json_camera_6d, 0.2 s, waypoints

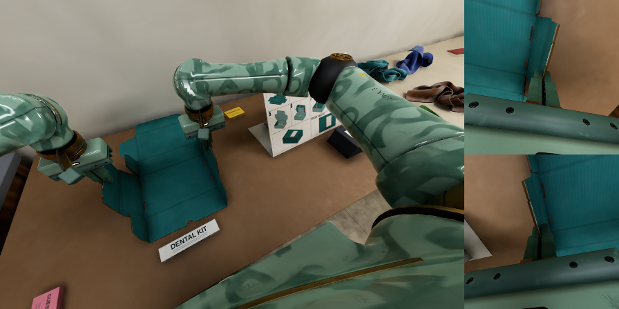R -77 -29 511, 2 61 79, -91 35 -24, 2. L -337 68 432, 0 61 79, -90 35 -27, 2. Base. Head -25 52. Camera 526, 0 -61 -79
{"right": {"position": [-0.077, -0.029, 0.511], "rotation": [0.423, 0.713, -0.559, -0.906, 0.350, -0.240], "gripper": 0.002}, "left": {"position": [-0.337, 0.068, 0.432], "rotation": [0.438, 0.709, -0.552, -0.899, 0.347, -0.267], "gripper": 0.002}, "base": [0.000, 0.000, 0.000], "head": [-0.435, 0.908]}

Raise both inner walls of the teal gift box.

{"right": {"position": [-0.093, -0.025, 0.504], "rotation": [0.415, 0.720, -0.556, -0.910, 0.334, -0.247], "gripper": 0.000}, "left": {"position": [-0.320, 0.061, 0.435], "rotation": [0.436, 0.708, -0.556, -0.900, 0.353, -0.257], "gripper": 0.001}, "base": [0.000, 0.000, 0.000], "head": [-0.433, 0.908]}
